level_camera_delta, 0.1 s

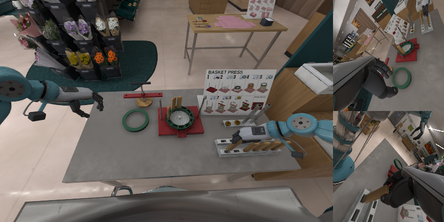R 332 531 229, 0 99 14, -98 -2 17, 11, tips 14 30 124, 25 66 126, 6 44 123. L -290 384 290, 0 100 0, -67 0 -74, 35, tips 15 -22 124, 24 -72 125, 7 -72 125. Base. Head -3 53. Camera 696, 0 80 60, 100 0 0

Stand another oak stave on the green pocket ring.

R495489504500512500490t502513497i497487497m500499500 L500500500t500500500m500499500 B500500500
